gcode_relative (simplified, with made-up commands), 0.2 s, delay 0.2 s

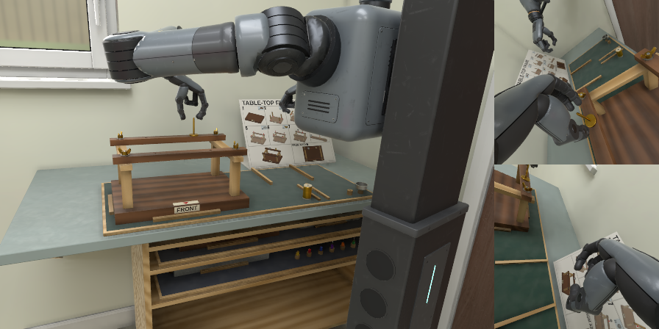R 521 -261 239, -1 0 -100, 83 56 0, 14, tips 17 26 108, 26 68 109, 6 44 75, -13 40 66. L 566 149 252, 1 0 -100, 13 99 0, 39, tips 17 -20 124, 26 -75 125, 6 -75 125, -13 -40 66. Base. Camera -419 670 432, 76 -58 -29, -60 -80 4

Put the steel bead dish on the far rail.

T2 G91 G1 X-32.3 Y-43.7 Z0.5 A-0.1 B-0.1 C3.0 S60.0
